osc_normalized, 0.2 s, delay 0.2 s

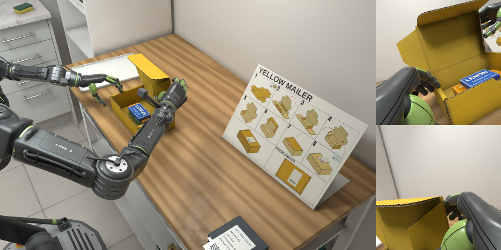R 604 -88 1026, 20 86 -46, 89 3 45, 74, tips 18 2 124, 21 90 125, 4 91 125, -13 91 121, -27 92 108. L 468 122 925, 39 -48 -78, -87 8 -49, 71, tips 16 -3 124, 21 -89 126, 4 -90 125, -13 -90 122, -27 -92 108. Base. Camera 78 -1022 1761, 42 64 -65, 83 -55 0

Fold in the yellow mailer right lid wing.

[0.049, 0.032, -0.002, 0.004, 0.002, -0.004, -0.51, 0.000, 0.000, 0.000, 0.000, 0.000, 0.000, 0.000, 0.000, 0.000, 0.000, 0.000, 0.000, 0.000, 0.000, 0.000, 0.001, 0.002, -0.001, 0.000, 0.000, 0.000, -0.16, 0.000, 0.000, 0.000, 0.000, 0.000, 0.000, 0.000, 0.000, 0.000, 0.000, 0.000, 0.000, 0.000, 0.000, 0.000, 0.000, 0.000, 0.000]
